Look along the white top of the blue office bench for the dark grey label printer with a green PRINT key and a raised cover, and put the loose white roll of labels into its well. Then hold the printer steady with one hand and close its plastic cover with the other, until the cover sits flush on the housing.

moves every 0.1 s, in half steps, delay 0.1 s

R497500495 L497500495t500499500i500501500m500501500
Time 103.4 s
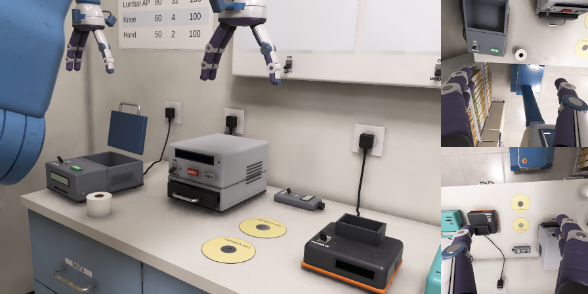C513 R509509433500600500419500559126t500425646i512574647m488574647e458446363 L418509499500600500581500441126t500575645i512426647m488426647e367446429

L498504496500504497500t500488500i500512500m500512500
L501520496500510497500i500512500m500512500
R497498497 L502540494500520494500t500489500i500511500m500511500
L504558493498528493500t500493499i500510499m500510499
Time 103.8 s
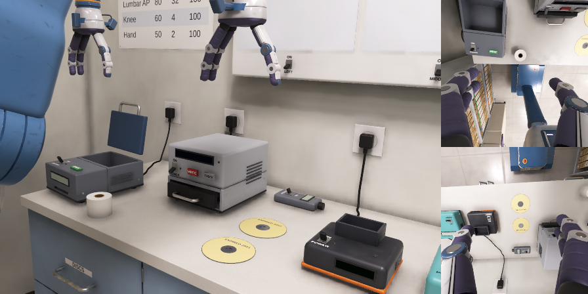C513 R509509433500600500419500559126t500425646i512574647m488574647e458446363 L419515499503600499574497433106t500562646i512439647m488439647e367446430

L504568493498534490500t500494500i500504500m500504500
L504574493498536487500t500494500i500504500m500504500
L505574491499536486500t500501501i500504501m500504501
L503576490500536487500t500489502i500515501m500515501
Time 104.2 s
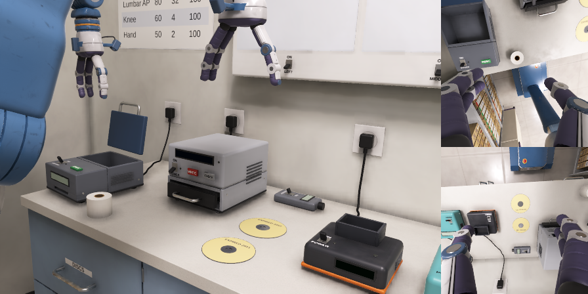C513 R509509433500600500419500559126t500425646i512574647m488574647e458446363 L421529498509599496557491418096t500557646i512444647m488444647e366447433

L502576488499536489500t500498500i500501500m500501500
L502576488499536489500t500490500i500506500m500506500
L502578488500536487500t500503498i500494499m500494499
L502580488503536487500
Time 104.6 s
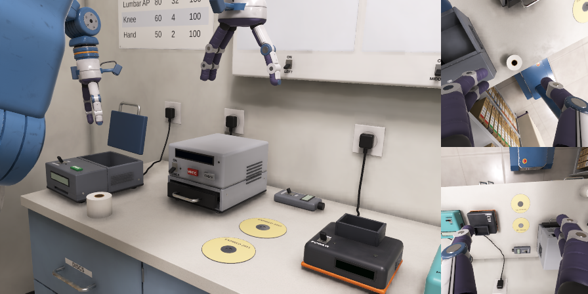C513 R509509433500600500419500559126t500425646i512574647m488574647e458446363 L422548496517598492530487406085t500552646i512449647m488449647e366449438

L502580488503534487500t500505499
L500580487503536487500
L499578486503536487500
L499582486504536485500
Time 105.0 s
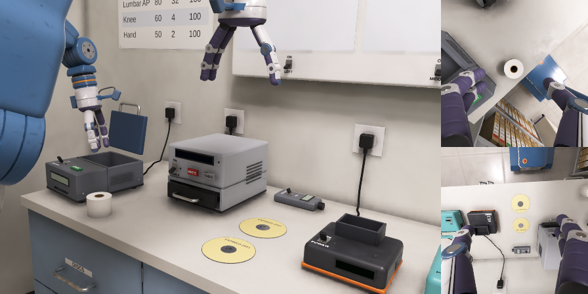C513 R509509433500600500419500559126t500425646i512574647m488574647e458446363 L423562494523597489507488401092t500555645i512446647m488446647e368454445

L496582486504534485500
L495574488505530488500
L496558489505526491500
L495544490504520493500
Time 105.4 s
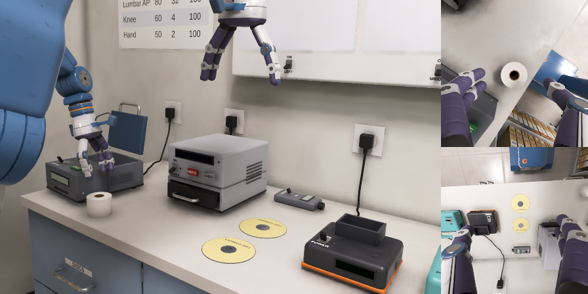C513 R509509433500600500419500559126t500425646i512574647m488574647e458446363 L423578492528595487484491402092t500555645i512446647m488446647e370461453

L495524493
L495508496501504498500
hold
hold
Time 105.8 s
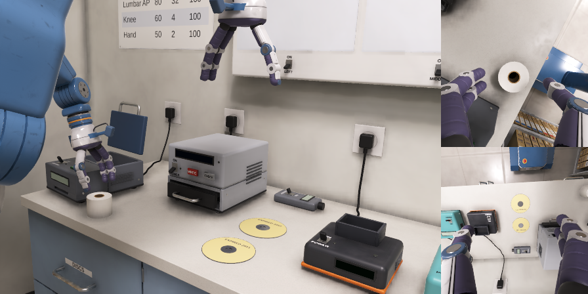C513 R509509433500600500419500559126t500425646i512574647m488574647e458446363 L422582491529595486479492403092t500555645i512446647m488446647e370462455

hold
hold
L497496497
L495494496
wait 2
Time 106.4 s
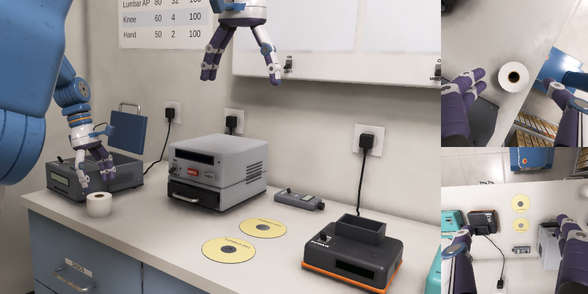C513 R509509433500600500419500559126t500425646i512574647m488574647e458446363 L422581491529595486479492403092t500555645i512446647m488446647e370462455

hold
L497526497t500489500i500507500m500507500
L497552497t500484500i500512500m500512500
L498564499t500487500i500512500m500512500
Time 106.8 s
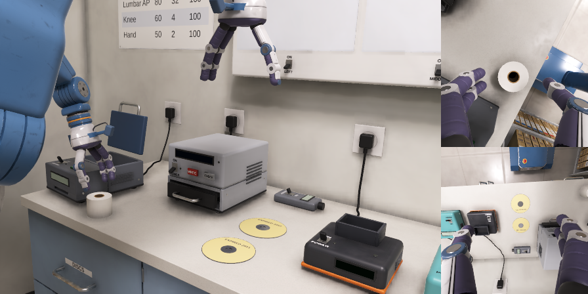C513 R509509432500600500419500559126t500425646i512574647m488574647e458446363 L422586491529595486479492403078t500546646i512452647m488452647e371465458

L498558499t500494500i500512500m500512500
L497544497i500512500m500512500
L495528496t500505500i500503500m500503500
L498512496t500488498i500514498m500513498
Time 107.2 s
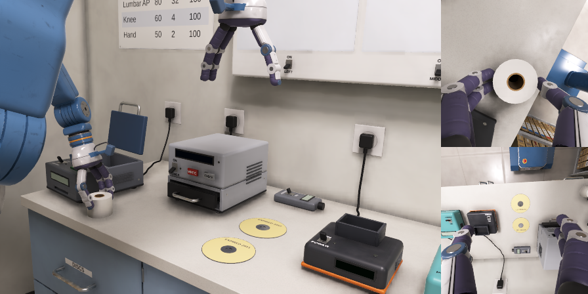C513 R509509433500600500419500559126t500425646i512574647m488574647e458446363 L422596491529595486479492403061t500541646i512463647m488464647e375471462

Lt500473494i500522495m500521495
Lt500465489i500528492m500528492
Lt500466490m500526493
Lt500465489i500529492m500528492
